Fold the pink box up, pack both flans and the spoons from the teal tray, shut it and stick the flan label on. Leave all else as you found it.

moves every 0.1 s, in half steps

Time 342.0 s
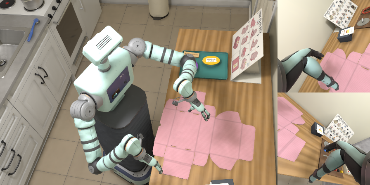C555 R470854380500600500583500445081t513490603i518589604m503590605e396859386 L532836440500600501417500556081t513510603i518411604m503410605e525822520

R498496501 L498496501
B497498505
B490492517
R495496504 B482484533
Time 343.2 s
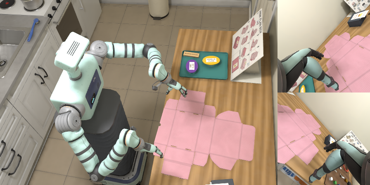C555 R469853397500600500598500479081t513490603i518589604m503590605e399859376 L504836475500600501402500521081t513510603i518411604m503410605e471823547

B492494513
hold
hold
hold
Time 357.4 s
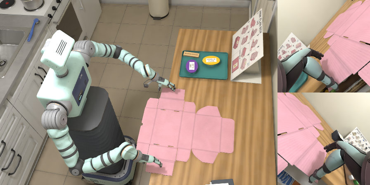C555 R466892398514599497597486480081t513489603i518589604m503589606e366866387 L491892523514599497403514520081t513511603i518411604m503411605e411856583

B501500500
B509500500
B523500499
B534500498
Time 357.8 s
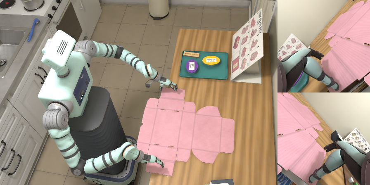C555 R471891397515599497597485480081t513489603i518589604m503589606e371866386 L496891522515599497403515520081t513511603i518411604m503411605e416856582

B535499498
B526499499
B512500499
hold
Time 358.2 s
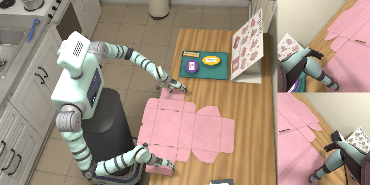C555 R483893393513599497597487479081t513489603i518589604m503589606e381866384 L509893518513599497403513520081t513511603i518411604m503411605e427856579

hold
hold
hold
hold
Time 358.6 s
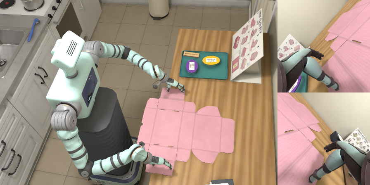C555 R480892394514599497597486479081t513489603i518589604m503589606e381866384 L506892519514599497403514520081t513511603i518411604m503411605e427856579

hold
hold
hold
hold
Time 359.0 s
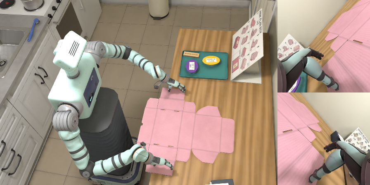C555 R481892394514599497597486479081t513489603i518589604m503589606e381866384 L507892519514599497403514520081t513511603i518411604m503411605e427856579

Re504494491
R502498500e510470457
R502498500e513444426
Re520428420
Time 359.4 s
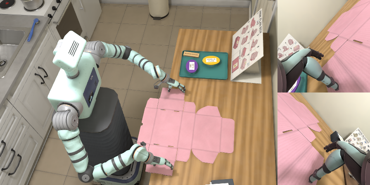C555 R481892394514599496597486479081t513489603i518589604m503589606e383860375 L507892519514599497403514520081t513511603i518411604m503411605e427856579

Re526422427
R496496501e530418437
Re534416448
Re537418460
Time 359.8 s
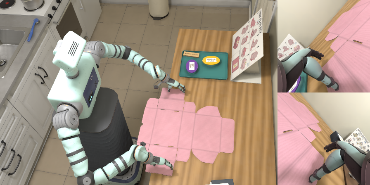C555 R481892394514599496597485479081t513489603i518589604m503589606e389843361 L507892519514599497403514520081t513511603i518411604m503411605e427856579

Re538420468
Re540426477
R498496498e528450488
Re511478496
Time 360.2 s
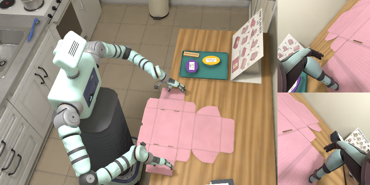C555 R481892394514599497597486479081t513489603i518589604m503589606e396828356 L507892519514599497403514520081t513511603i518411604m503411605e427856579

hold
hold
hold
R504486509509508504500t500501500i500499500 L475482448503514504500
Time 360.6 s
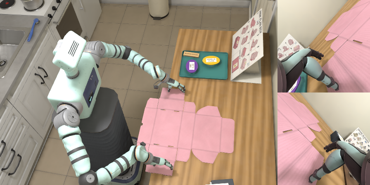C555 R481892394514599497597486479081t513489603i518589604m503589606e396828356 L507892519514599497403514520081t513511603i518411604m503411605e427856579

R508474517518516509500 L450466396504530509500
R508470517522520508500t500506502i500496502m500497500 L440466378504536511500
R508470517522520508500t500501501i500499501m500498500 L440472378504534511500
R508470519522520510500 L443476381504530509500
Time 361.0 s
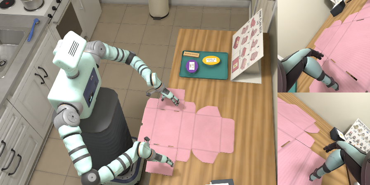C555 R483886398508599513593498463081t513492604i518586605m503587606e399826357 L494885491505600499411505546081t513511603i518411604m503411605e434857568

R508470519522520510500t499500500i500499500m500499500 L446482389502528510500
R510470518522520510500t500501500 L453488401502522508500
R510468518522522510500i500499500 L459494412501516506500
R508468519522522510500t500504501i500497501 L463512422501510504500
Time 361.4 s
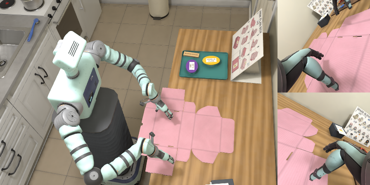C555 R485880403504596529585512449080t513493604i518585605m503587606e403824358 L484884469500600500419500559081t513511603i518411604m503411605e440859553

R506470519522520510500t500501500i500499500m500498499 L470532433e500510449
R508470519522520508500 L478556452e491512467
R508472519522520508500t500501500i500500499m500499500 L486574472
R506472521522520510500m500499500 L494560489
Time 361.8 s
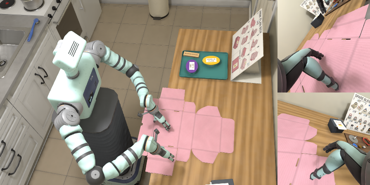C555 R487875406503590543576526440077t513495604i518584605m503585605e406822359 L480896460500600501419499559081t513511603i518411604m503411605e438862544

R508470521522520510500i500499500 L498534502497500496500
R508470521522520510500m500498500 L497514505494500481500
R508470521520520508500t500501500i500498500m500498500 L493508506493500467500
R508472519520520508500t500504501i500496501 L491508506494500460500
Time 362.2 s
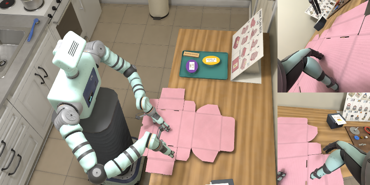C555 R489867412505581558562543435074t513496605i518582605m503583605e409820360 L480899459517598497421516559081t512512603i518411604m503410605e434865546

R508474517520518508500t500501500i500499500 L491510508491500457500
R504482511513512505500m500499500 L491510508491500457500t501498501e468516523
L493512507491500457500m501501501
L495514505491500457500
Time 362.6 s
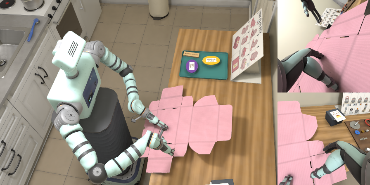C555 R490865414507576564556550434072t513497605i518581605m503582605e410819361 L478899460548587490431544557081t512511603i518411604m503409605e427868550

L497514505491500459500
L501514504495502475500t501498501
Lm500503501
Lt502498501m501504501
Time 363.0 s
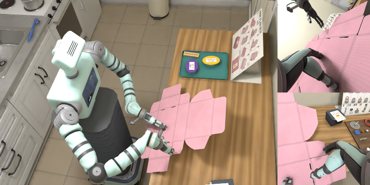C555 R489865414507576564556550434072t513497605i518582605m503582605e411819361 L477899460560579487438556556081t512511603i518411604m503408605e422871551

hold
hold
Lt503498501m502505502
R504500501
R508500500 Lm502506502
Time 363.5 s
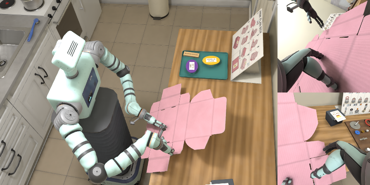C555 R490865414507576564556550434072t513497605i518582605m503582605e411819361 L477899460560579488438556556081t512511603i518411604m503408605e422871551

hold
Lt504499501m503507501
hold
hold
R509516506506506501500 L507508505t504498501m502507501
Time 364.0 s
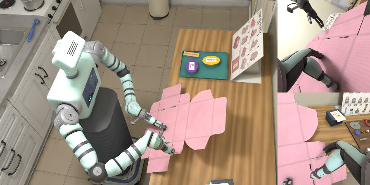C555 R491865414508576565556550434072t513497605i518582605m503582605e411819361 L478899460560579488438556556081t512511603i518411604m504409605e422870551

R518534509513510501500 L505506505
R527548505517502494500 Lm501507501
R531554502519492484500
R529552502522490477500 L505506503
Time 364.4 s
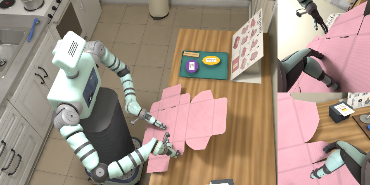C555 R497876415511566574560555442072t513497605i517581605m503582605e410828364 L478899460560579488438555556081t513511603i518411604m505413605e422870552

R529546510525492474500i500501500 Lt503497501m500504501
R530538528527496474500 Lm499502501
R530526545527496474500
R531502553527492472500 L509506504502498510500m499500500
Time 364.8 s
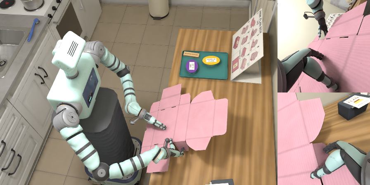C555 R503883422518546587573553457073t513497605i517582605m503582605e408840370 L477899460559580488438554556081t512511603i518411604m505414606e422870552

R529482549525488472500i501500500 L513506503505498524500m499500500e520492496
R514486530520484469500 L515506503505500536500t504497501m498500500e529486494
R498498509513482465500 L515506503507498543500m498499500e532484489
R485510497509482463500 L517508503510498549500m498499501
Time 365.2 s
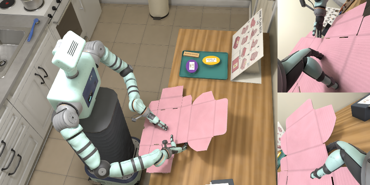C555 R505881427515531594588538473076t513497605i516588603m503582605e407848376 L478899460535593493426533558081t514509604i518411604m504412604e427868550

R475518497507480466500i502494502 L517510503511500551500m498499502
R465528501502480463500i502490503 L515514503511498553500
R465534501498482462500i502487504 L511514504511498551500t500499500m498497502
R490522484490486482500i501488503m500497501 L507514505509500533500t499500500
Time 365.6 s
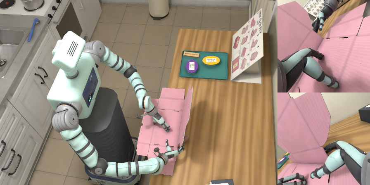C555 R498887426510527596598515486073t513497605i519582606m503582605e400860384 L480899459503600499420503560081t515509604i518411604m503412605e435864544

R517502464485492505500i500495501m500499500 Lm498497502
R518474459485496517500t500505501i499499500m500498500 L503512505504498507500m499497501
R507450466490496522500t500509501i499499500m500497500 L503512505t499501500
R496434482494496530500t500501500i499503499m500499500 L505506505508506511500t499501500m498496501
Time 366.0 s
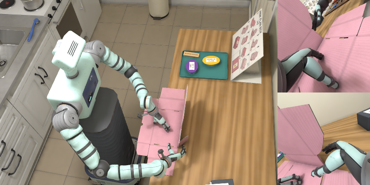C555 R501882418503536593596524488066t513500605i518578606m503580605e404852378 L480899459501600499420501560081t514509604i518411604m504412606e436863544

R489430498495496534500t500503500i499500500m500499500 L508502509513514516500t499501500
R477446509494496532500t500496499i500504499 L508500509513516516500m499495500
R469466510495496526500t500499499i500500499m500499500 L510500510511516512500
R481486496492494510500t500499500i500501500m500499500 L510504510506520509500m499494500
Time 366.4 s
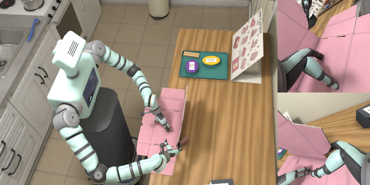C555 R496871419492540591589545488068t513500605i518580605m503582605e405840368 L481898460494600507429491570081t513510603i518411604m503413606e441860543

R497500478484490493500t500507501i500496501m500495500 L508504511504522507500m499494499
R504506462474484481500t501517501i500490502m500492500 L507506513503522505500m499493499
R503510454466480474500t501520500i500487501m500492500 L508506511503522504500m499493499
R488508460464480473500t502527496i499482499m500490499 L508506511502520502500
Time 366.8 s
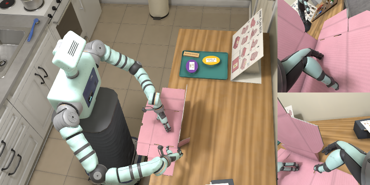C555 R496874410489559580595529492042t514517606i518570607m503573605e406838367 L483897462494599509443489581081t513510603i518411604m503409605e444857545

R471506469462480475500t499490499i500508498m500501500 L506508509500518500500
R457502478461480478500i500508498m500503500 L504514509493516497500
R449500490459482480500t499491500i501499499m500494500 L504520509491514494500
R448500505457486480500t500496499i500497499m500497500 L502518508493508495500
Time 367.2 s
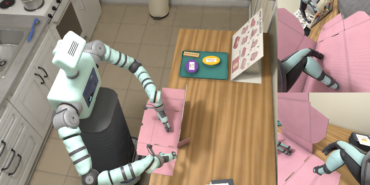C555 R486875405492583556599510499047t513510605i518570605m503570605e397836360 L484899463500600502452498588081t513510603i518411604m502408605e443857549

R448500523458488482500t500499499i500499500m500499500 Lm500498500
R445498558458490482500t500497500i500502500m500502500 Lm501499500
R439500590455490481500t500499500i500499500m500501500
R437498609457492478500i500499500m500499500e506548529 L501510504m501500501
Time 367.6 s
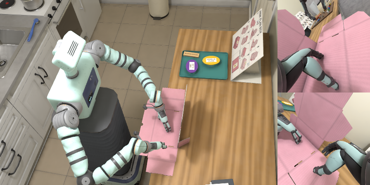C555 R475876416501596529600498505049t513508604i518570605m503570605e392836358 L484899463501600501452500588081t513510603i518411604m503408604e443857550

R434498616461496478500t500502500i500498500m500498500
R430504606468500476500t500505500i500498500 Lm501500502
R428514595478504474500t500503500i500498500m500498500 Lm501501502
R424532585490506471500t500504500i500497500
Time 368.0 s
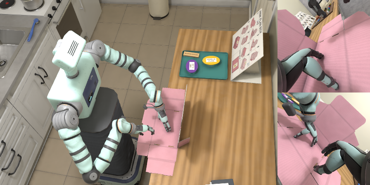C555 R458879441522597504597477507044t513512604i518568605m503568605e392853371 L484899463501600500452500588081t513510603i518411604m503408605e443857550

R425544573498506470500t500500501i500499500e438574558 Lm501502501
R452530543500504480500t500499500e458540533
R484510513t500499500e486512511 Lm501503502
Re498500500 Lm501504502
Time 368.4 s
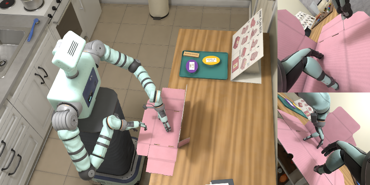C555 R450884449534594503594466504043t513512605i518567605m503568605e383863379 L484899463501600501452500588081t513510603i518411604m503408605e443858550

Lm501504502
Lm501504502
Lm501504502
R498498500 Lm501505502
R498498498
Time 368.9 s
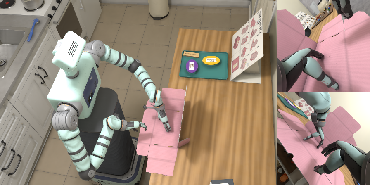C555 R450884449534594503594466504043t513512605i518567605m503568605e383863379 L484899463501600500452500588081t513510603i518411604m503408605e443858550

hold
Lm501506502
hold
Lm502506502
R492516512500496492500t500503500i500498500m500499500 Lm502507502
R480548531500486480500t500507499i500496500m500498500e485498495
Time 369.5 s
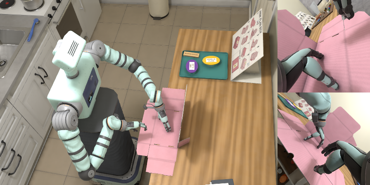C555 R450886449536593504593464505043t513512605i518567605m503568605e382863379 L484899463501600500452500588081t513510603i518411604m504409605e443858550

R476572532499484476500t500502500i500499500m500499500e485500495 Lm501507502
R486578519500488480500t500499500m500499500e484504501
R501560506501494487500m500499500e493504504 Lm501508502
R520526496503498493500e508498500
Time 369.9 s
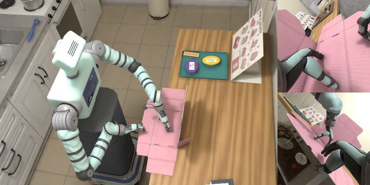C555 R448901454549587507586451513039t513514604i518565605m503566605e379864379 L484899463501600500452500588081t513510603i518411604m503409605e443857550

R529496494501500496500e518494496
R527472494502502498500
R524456495500508500500 Lm501508502
R521446494500512500500 Lm501508502
